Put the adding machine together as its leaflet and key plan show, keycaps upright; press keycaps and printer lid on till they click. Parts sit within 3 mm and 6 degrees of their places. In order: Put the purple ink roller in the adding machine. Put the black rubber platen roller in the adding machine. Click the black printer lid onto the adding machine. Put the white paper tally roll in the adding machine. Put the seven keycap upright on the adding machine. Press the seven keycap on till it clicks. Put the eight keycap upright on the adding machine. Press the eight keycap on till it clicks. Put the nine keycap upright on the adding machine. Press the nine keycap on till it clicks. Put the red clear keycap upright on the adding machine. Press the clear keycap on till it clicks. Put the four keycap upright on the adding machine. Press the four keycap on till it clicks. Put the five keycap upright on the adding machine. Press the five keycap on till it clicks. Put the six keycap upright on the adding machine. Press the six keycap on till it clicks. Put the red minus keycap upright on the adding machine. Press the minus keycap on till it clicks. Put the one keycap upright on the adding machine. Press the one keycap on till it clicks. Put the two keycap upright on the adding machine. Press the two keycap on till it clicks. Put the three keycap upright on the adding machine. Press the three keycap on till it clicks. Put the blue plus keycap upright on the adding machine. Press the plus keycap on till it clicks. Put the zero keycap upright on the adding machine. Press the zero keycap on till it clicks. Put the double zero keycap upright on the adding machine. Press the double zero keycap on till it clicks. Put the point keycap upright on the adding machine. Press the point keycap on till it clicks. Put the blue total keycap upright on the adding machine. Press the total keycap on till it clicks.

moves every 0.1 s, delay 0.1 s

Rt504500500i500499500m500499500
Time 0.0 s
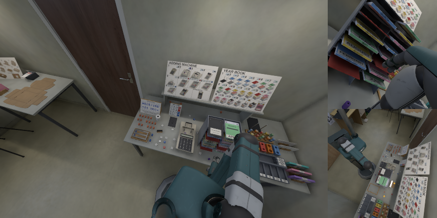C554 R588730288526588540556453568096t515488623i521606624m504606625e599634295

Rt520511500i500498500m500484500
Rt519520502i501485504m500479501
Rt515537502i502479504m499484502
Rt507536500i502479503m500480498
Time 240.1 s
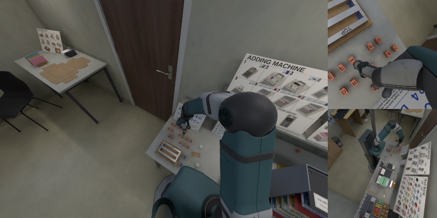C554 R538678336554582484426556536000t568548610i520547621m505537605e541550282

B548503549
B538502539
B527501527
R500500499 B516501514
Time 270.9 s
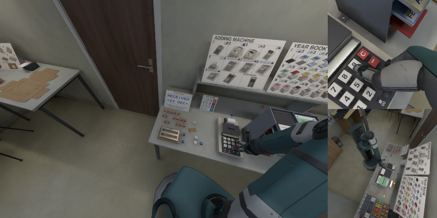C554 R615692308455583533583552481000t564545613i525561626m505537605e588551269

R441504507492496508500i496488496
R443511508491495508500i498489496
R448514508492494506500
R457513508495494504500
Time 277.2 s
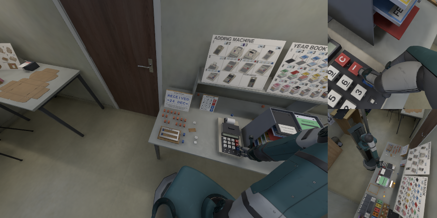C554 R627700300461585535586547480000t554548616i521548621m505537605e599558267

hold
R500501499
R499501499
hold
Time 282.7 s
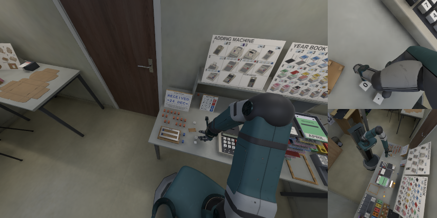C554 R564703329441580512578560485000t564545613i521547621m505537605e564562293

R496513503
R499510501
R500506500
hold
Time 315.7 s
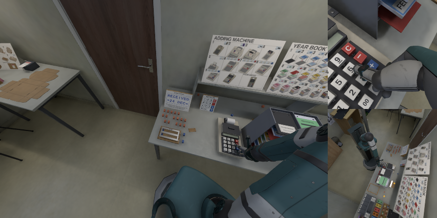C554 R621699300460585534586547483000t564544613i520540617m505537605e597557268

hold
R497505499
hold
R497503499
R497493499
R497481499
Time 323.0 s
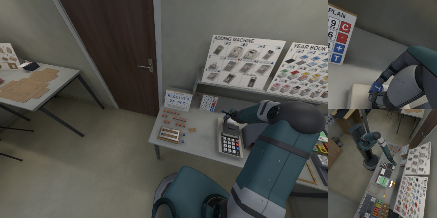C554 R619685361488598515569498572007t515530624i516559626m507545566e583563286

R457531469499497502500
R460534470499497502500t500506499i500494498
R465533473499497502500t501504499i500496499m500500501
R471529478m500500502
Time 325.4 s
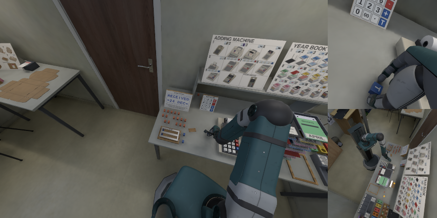C554 R591708341483598512563501577018t516524624i516570626m506544574e578570294

R500467500
R500478500
hold
R500499500
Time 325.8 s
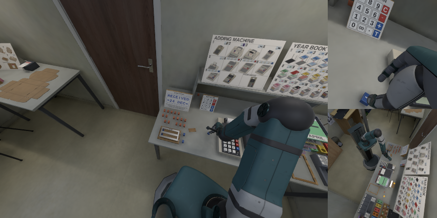C554 R591696341483598513563501577017t516524624i516570626m506544574e575560288

hold
Rt507506501i504497500m500494502
Rt515518499i505485498m500497505
Rt515518498m500497505
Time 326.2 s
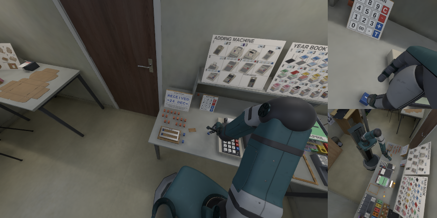C554 R591695341483598512563501577016t517525624i516569626m506543574e575560288

Rt513514497i502485497m500499507
Rt510506498i500489497m500498506
Rt509502498m500498506
Rt508501498m500499506
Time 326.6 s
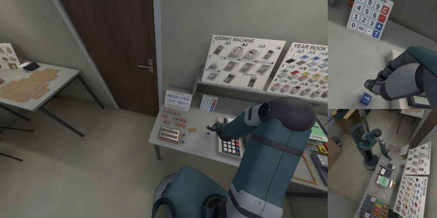C554 R591696341483598512563501577000t534542623i521552623m506539582e575560287

Rt508500498m500499506
Rt507500499m500499506
Rt507500499m499499506
Rt506500499m499499506
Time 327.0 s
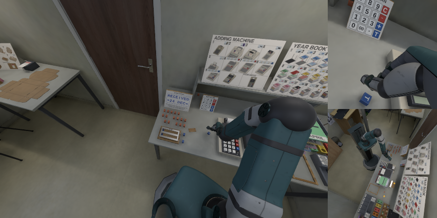C554 R591696341483598512563501577000t544543620i520548622m506537590e575560288

Rt507500498m500500506
Rt507500498m500500506
R500500500499499500500t507501497m500501506
R500499502497494497500t506501497m500501506
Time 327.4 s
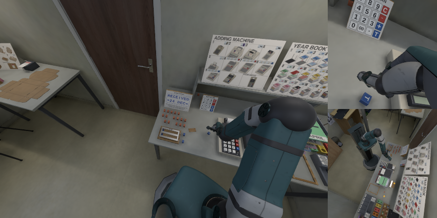C554 R591696341483598512563501577000t552543619i520548622m506536597e575560288

R500498504493487493500t506501497m500501506
R500498506490479489500t506501497
R499498508487473486500t506501497
R498498509486470486500
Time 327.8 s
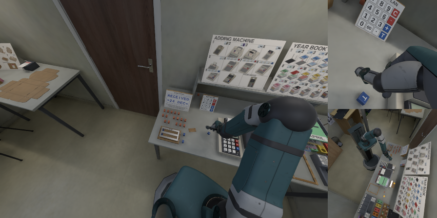C554 R592695342493600499545504589000t561544615i520548622m505538605e573559287

R498498510487469486500
R497498510487468487500
R495499510487467487500
R494500509488467488500
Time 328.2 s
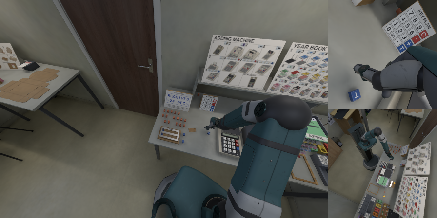C554 R592694346518597482504518598000t564545613i520548622m505538605e571560289

R494501508489467489500
R493501508489467489500
R493501508489466490500
R492502507490466491500
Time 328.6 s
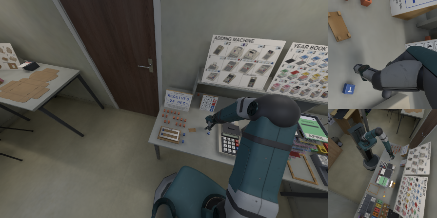C554 R590694349542589481463536586000t564545613i520548622m505538605e568562292

R492502506490466491500
R491502505490465492500
R491503504491465492500
R491503504491465493500
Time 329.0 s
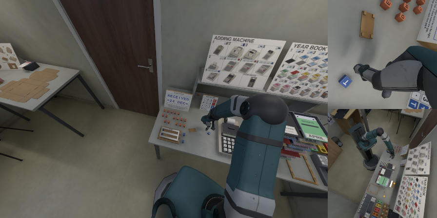C554 R588695352559581494433553552000t564545613i520548622m505538605e565564294

R491503502491465494500
R491503501491465495500
R491504500491464495500
R492504499492464496500
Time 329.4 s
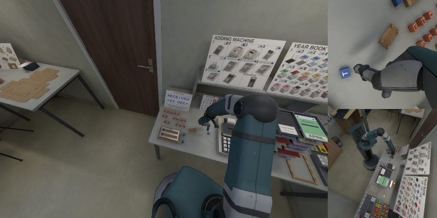C554 R584696354563576516422563507000t564545613i520548622m505538605e563566296

R493503499492465497500
R494502498492466498500
R495502497492468499500
R496502497494473500500
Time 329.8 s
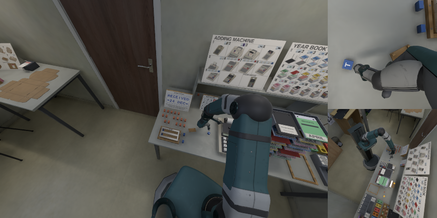C554 R581697354554577534430564468000t564545613i520548622m505538605e562567297

R497502498495479500500
R498501498497486500500
R499501499498491500500
hold
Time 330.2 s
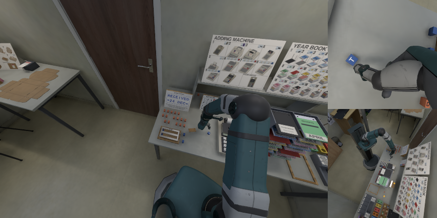C554 R579698353542579544445561443000t564545613i520548622m505538605e561568298

R500500500
R500500500500500500500
hold
R502501498
R509506490500503500500
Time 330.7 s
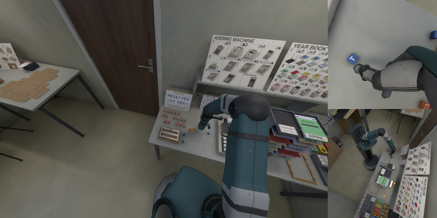C554 R579698353540580545447560440000t564545613i520548622m505538605e562568298

R517514481500506500500
R519521479500506500500
R516524484500505500500
R509522491
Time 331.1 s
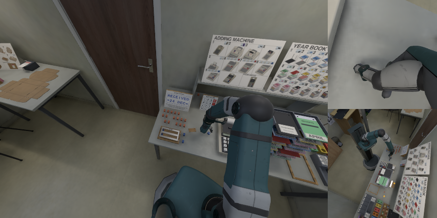C554 R585705347543580542443560444000t564545613i520548622m505538605e566571299

R504517496
R500509499
hold
R500500500
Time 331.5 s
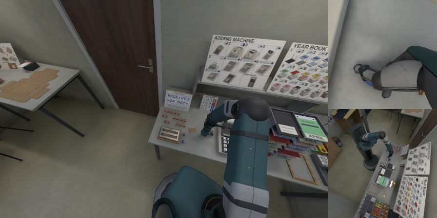C554 R587711345544580542442560445000t564545613i520548622m505538605e568574300

hold
Rt496504500
hold
hold
Rt497501501
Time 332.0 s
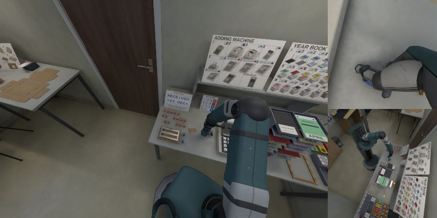C554 R587711345544580542442560445000t561548613i520548622m505538605e568574300

Rt497500501
hold
Rt497500501
hold
Rt497500501
hold
Rt497500501
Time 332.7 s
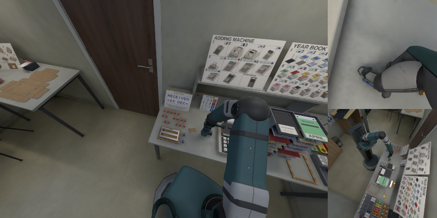C554 R587711345544580542442560445000t556549615i520548622m505538605e568574300

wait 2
Rt498501501
R500499500
R501490499500504500500t499501500
R503480498500509500500t499500500
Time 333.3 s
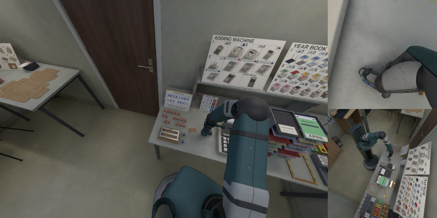C554 R587710345544580541442560445000t553549616i520548622m505538605e568573300

R508477496501520500500t499499500
R513480495502531500500
R516484494502537500500
R517485493501538500500
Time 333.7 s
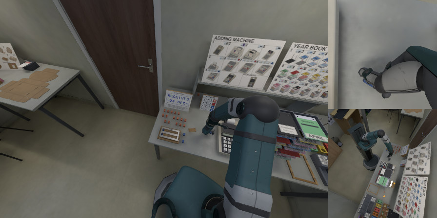C554 R591701343555579526428561468000t554548616i520548622m505538605e569567296

R518486491501538501500
R519486491502538500500
R519488489502538500500
R520490488502538501500
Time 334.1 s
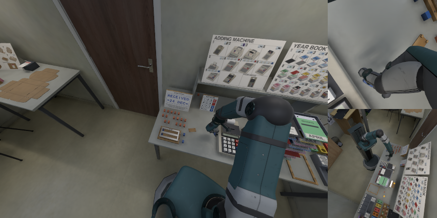C554 R598696338561579499421561506000t553548616i520548622m505538605e572565293

R520491487503538501500
R520492486503537501500
R520493484503537501500
R521493483503538501500
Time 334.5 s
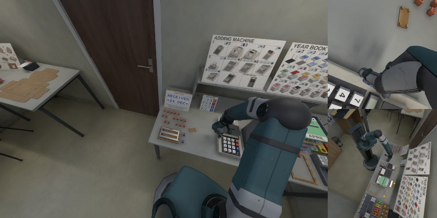C554 R606692331550581468439559553000t553548616i520548622m505538605e578561287

R520494482503538501500
R520494481503538501500
R519495480503538501500
R518496480504537501500
